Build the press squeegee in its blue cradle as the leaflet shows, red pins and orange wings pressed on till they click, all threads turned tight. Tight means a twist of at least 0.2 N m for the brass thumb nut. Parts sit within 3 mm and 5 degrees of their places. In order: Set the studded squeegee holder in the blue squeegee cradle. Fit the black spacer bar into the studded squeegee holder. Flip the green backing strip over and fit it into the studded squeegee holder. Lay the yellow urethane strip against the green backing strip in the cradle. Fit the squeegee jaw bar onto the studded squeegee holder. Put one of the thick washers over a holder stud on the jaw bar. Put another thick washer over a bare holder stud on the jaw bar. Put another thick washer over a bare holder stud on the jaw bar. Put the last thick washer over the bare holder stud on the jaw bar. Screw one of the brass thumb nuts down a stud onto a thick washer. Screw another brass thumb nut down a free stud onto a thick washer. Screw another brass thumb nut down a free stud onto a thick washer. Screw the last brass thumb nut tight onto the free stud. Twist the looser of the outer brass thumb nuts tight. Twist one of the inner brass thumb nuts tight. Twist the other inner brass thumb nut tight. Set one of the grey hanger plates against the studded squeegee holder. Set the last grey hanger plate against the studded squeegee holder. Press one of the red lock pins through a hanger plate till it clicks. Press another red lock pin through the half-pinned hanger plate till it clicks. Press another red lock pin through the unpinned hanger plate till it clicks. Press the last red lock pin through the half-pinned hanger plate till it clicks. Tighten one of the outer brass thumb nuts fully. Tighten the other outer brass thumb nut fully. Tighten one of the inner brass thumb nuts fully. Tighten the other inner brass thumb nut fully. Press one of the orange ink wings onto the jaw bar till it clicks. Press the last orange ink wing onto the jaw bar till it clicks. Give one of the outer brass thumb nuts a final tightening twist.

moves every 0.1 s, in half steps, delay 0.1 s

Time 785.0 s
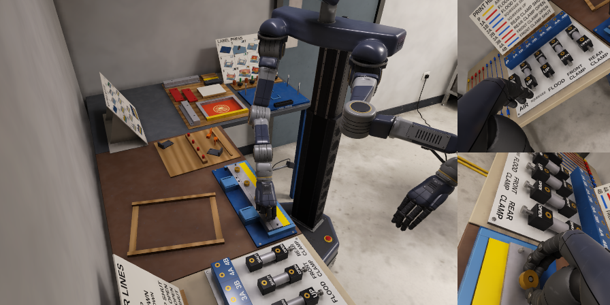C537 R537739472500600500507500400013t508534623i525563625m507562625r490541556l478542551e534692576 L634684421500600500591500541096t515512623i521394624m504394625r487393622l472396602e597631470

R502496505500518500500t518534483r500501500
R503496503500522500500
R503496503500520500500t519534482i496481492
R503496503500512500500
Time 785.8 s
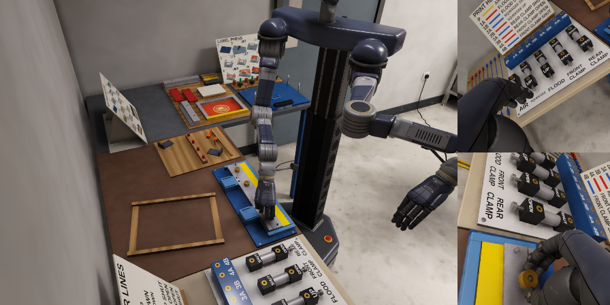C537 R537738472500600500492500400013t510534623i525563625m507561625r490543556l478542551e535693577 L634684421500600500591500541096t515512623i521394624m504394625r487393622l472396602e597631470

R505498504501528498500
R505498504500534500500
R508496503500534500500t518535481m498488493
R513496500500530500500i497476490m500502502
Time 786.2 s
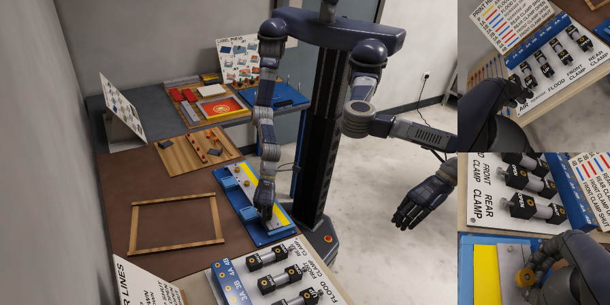C537 R536739473500600500476500403007t514535623i523565625m506549619r490543556l478542551e537693577 L633684421500600500591500541096t515512623i521394624m504394625r487393622l472396602e597631470

R511496498500526500500i497475489m500508505
R510496497500516500500t516532483i497476490m500499500
Ri498477491m500495497
R508496496501502498500
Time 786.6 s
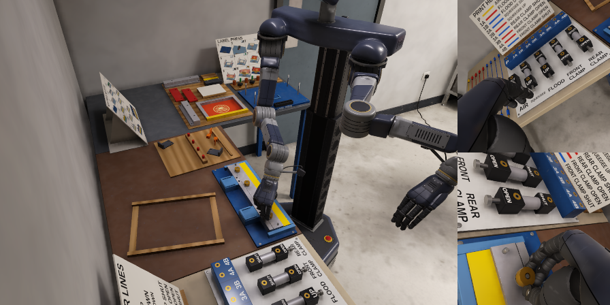C537 R537739473499600500459500409008t514535623i522566626m505550620r490543556l478542551e539693576 L634684422500600500591500541096t515512623i521394624m504394625r487393622l472396602e597631470

hold
Rt512525489i498482494m500496497
R506496500t504509497i499494498m500499499
R503496503t500499500i499501500m500501500
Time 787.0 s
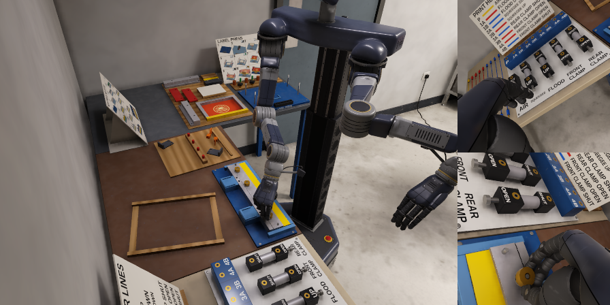C537 R536739473500600500458500409008t515534623i523566626m506549620r490543556l478542551e539692576 L633684422500600500591500541096t515512623i521394624m504394625r487393622l472396602e597631470

R501494504499500502500t500498500i499502500m500502500
R502490505t500497500i499503500m500503500
R502486505t500497500i500504500m500504501
R502488505t500489500i501509500m500518503r500498504l500498504
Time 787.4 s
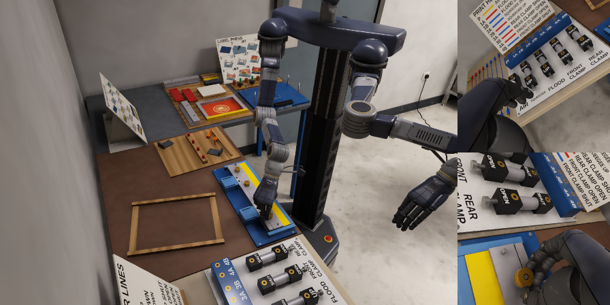C537 R536738473499600500457499409014t515531624i522569626m506552620r490543556l478542551e539693576 L634684421500600501591500542096t515512623i521394624m504394625r487393622l472396602e597631470

R501488504t500491501i501506500m500522505r500499504l500499503
R499488504i501501500m500516504r500498507l501498506
R499488502i501497500m500505502l500500503
R499490502r500500504l500500503
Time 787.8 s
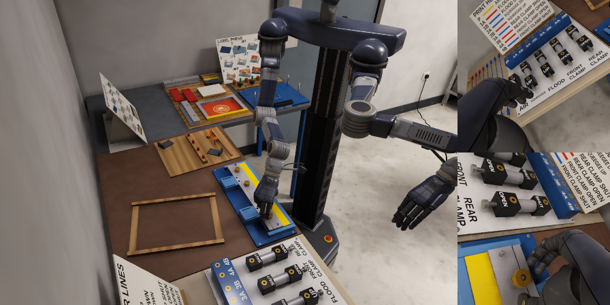C537 R537735474499600500458500409037t515522624i523575626m506572625r490541560l478540555e539693576 L634684421500600500591500542096t515512623i521394624m504394625r487393622l472396602e597631470

Rr500500502l500500502
Rr500500502
hold
Rr500500501l501500501
R501498503500494500500t500501500i500498500m500499500r500500501
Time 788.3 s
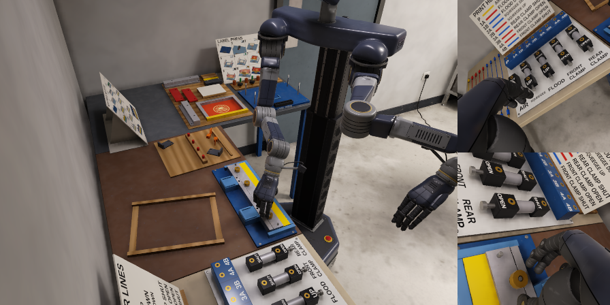C537 R536734474499600500458500409035t515522624i524573626m506572625r490540565l478540558e539693576 L634684421500600500591500541096t515512623i521394624m504394625r487393622l472396602e597631470

R501496503500486500500l500499501
R501494503498476499500l500499501
R499494502498466499500
R499494502500456500500
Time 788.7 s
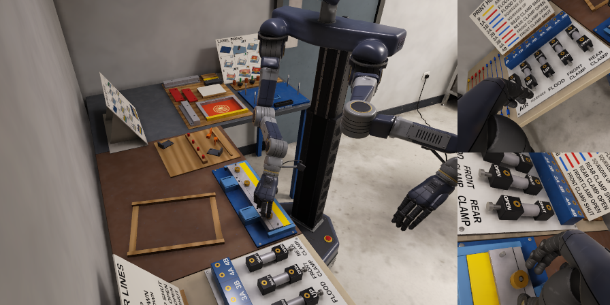C537 R537733473499600500467499405033t515522624i524571626m506571625r490540566l478539560e538693577 L634684421500600500591500541096t515512623i521394624m504394625r487393622l472396602e597631470

R501494503500450500500
R502496501500448500500
R502496501501446498500
R502496501501446498500
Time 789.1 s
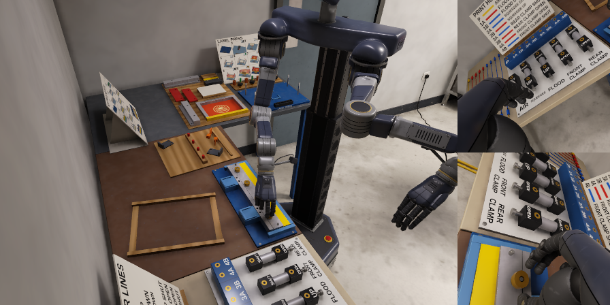C537 R537733473499600500503500400033t515522624i524571626m506571625r490540566l479539560e534692577 L634684421500600500591500541096t515512623i521394624m504394625r487393622l472396602e597631470

R499498502498446499500
R499498502498450499500
R501498503500456500500
R501500503500466500500
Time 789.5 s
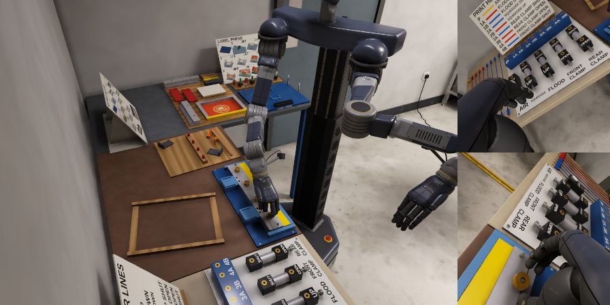C537 R537732473500600500542500409033t515522624i524571626m506571625r490540566l479539560e529689573 L634684421500600500591500541096t515512623i521394624m504394625r487393622l472396602e597631470

R501504503500476500500
R501502503500486500500
R501500503
hold
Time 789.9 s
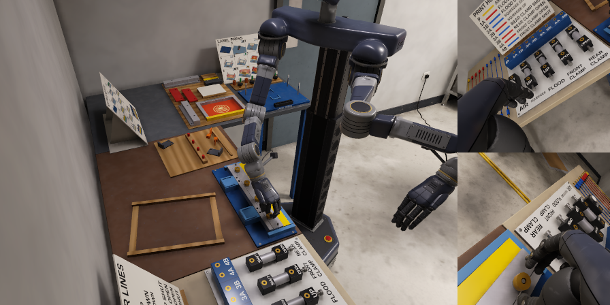C537 R537733473500600500559500419033t515522624i524571626m506571625r490540566l479539560e527685569 L634684421500600500591500541096t515512623i521394624m504394625r487393622l472396602e597631470

hold
R501508503
R501520503
R501524503
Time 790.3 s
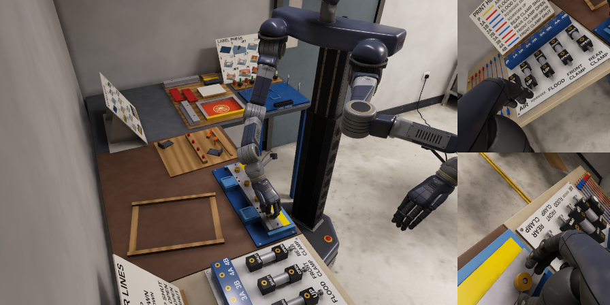C537 R538735473500600500559500419033t515522624i524571626m506571625r490540566l479539560e527685569 L634684421500600500591500541096t515512623i521394624m504394625r487393622l472396602e597631470

R499522502
R499512502
hold
hold
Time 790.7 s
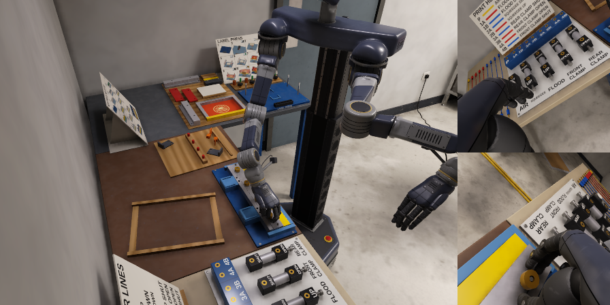C537 R538739472500600500559500419033t515522624i524571626m506571625r490540566l479539560e528685568 L634684421500600500591500541096t515512623i521394624m504394625r487393622l472396602e597631470

Rt500505500i500494500m500495500
hold
Rt500505500i500493500m500495500
Rt500505500i500498500m500495500
Rt500504500i500499499m500495500
